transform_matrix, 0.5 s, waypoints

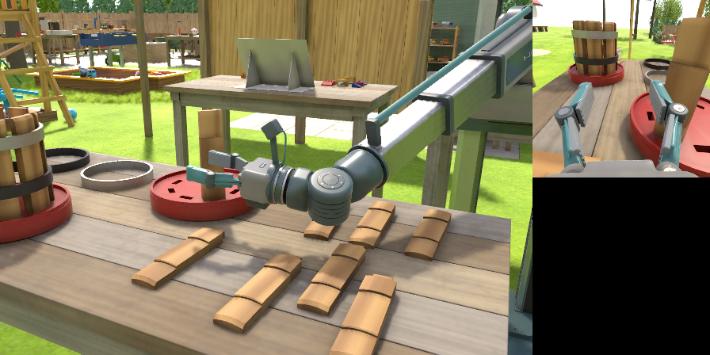R 808 -514 127, 7 -99 12, -100 -6 8, 66. Base. Camera 1483 -70 372, -86 -41 -32, -43 90 0
matrix: 0.073 -0.995 0.065 0.808 0.122 -0.056 -0.991 -0.514 0.990 0.080 0.117 0.127; gripper: 0.066
base: 0.000 0.000 0.000

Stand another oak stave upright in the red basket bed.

matrix: 0.141 -0.749 0.648 0.849 0.136 -0.633 -0.762 -0.509 0.981 0.196 0.012 0.104
